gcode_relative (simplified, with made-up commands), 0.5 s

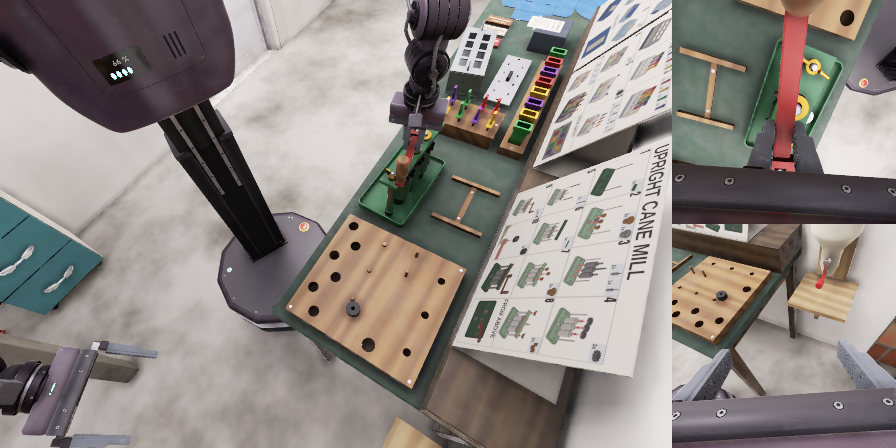R 462 -283 213, 47 67 -57, 82 -57 0, 110. L 290 413 200, 0 -1 -100, -79 -62 0, 17. Base. Camera 680 18 766, -47 20 -86, 53 84 -9

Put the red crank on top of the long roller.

T2 G91 G1 X-0.2 Y-0.3 Z-11.4 A0.0 B0.0 C0.0 S8.1
